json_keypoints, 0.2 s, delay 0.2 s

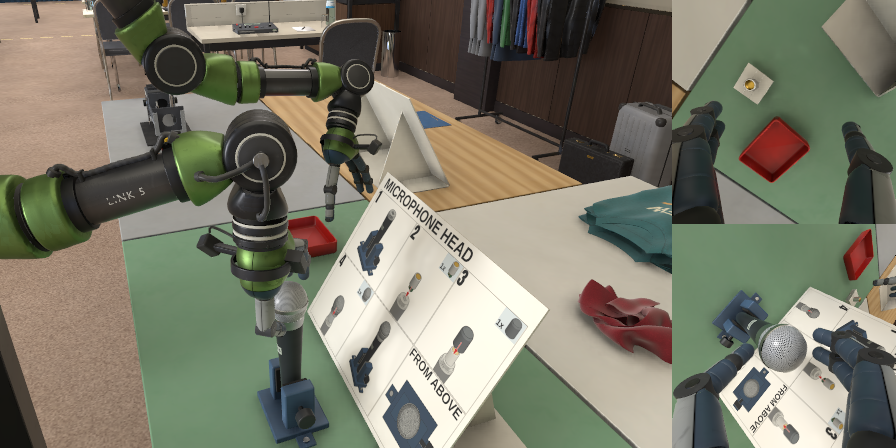R 403 -174 207, 25 48 -84, 38 75 54, 64, tips 0 -42 145, 12 39 146, -12 39 146. L 583 232 145, 13 -9 -99, -68 -73 -2, 126, tips 0 75 145, 12 -74 147, -12 -74 147. Base. Camera 333 -773 632, 19 86 -46, 98 -21 1
{"right": {"points": [372.8, -231.9, 308.3, 386.6, -205.8, 184.6, 418.8, -142.7, 230.3], "thumb": [0.0, -42.2, 145.0], "index": [11.5, 39.3, 146.2], "middle": [-11.5, 39.3, 146.5]}, "left": {"points": [567.8, 242.5, 263.4, 533.9, 178.2, 143.2, 632.9, 285.5, 146.6], "thumb": [0.0, 75.2, 145.4], "index": [11.5, -74.1, 146.5], "middle": [-11.5, -74.1, 146.5]}, "base": [0.0, 0.0, 0.000]}

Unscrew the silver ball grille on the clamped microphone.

{"right": {"points": [336.5, -177.4, 307.3, 366.4, -175.2, 183.7, 436.9, -170.9, 229.6], "thumb": [0.0, -41.1, 145.0], "index": [11.5, 39.1, 146.2], "middle": [-11.5, 39.6, 146.5]}, "left": {"points": [568.1, 242.4, 263.4, 534.2, 178.2, 143.1, 633.3, 285.5, 146.7]}, "base": [0.1, -0.1, 0.000]}
